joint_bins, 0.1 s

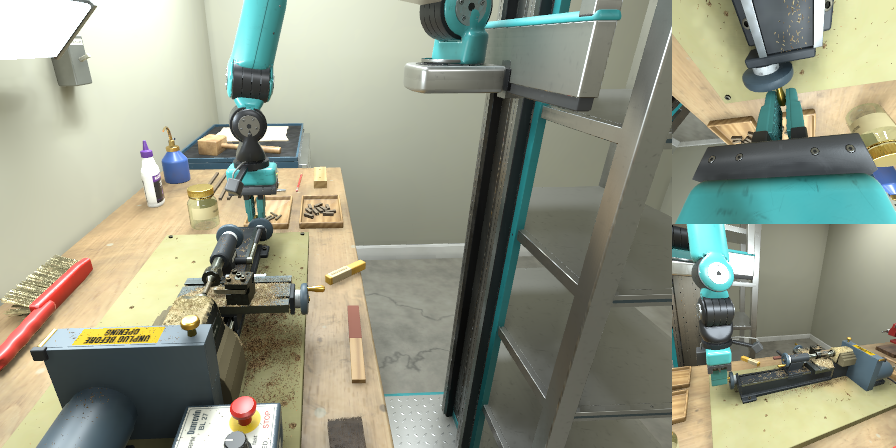R joints -13 67 105 0 9 -77, 636 -5 56, -1 0 -100, 100 0 -1, 9. Torso joints 941. Camera 502 785 385, -4 -91 -41, -100 4 0

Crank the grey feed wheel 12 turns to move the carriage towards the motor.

128 133 123 128 128 128 21 128
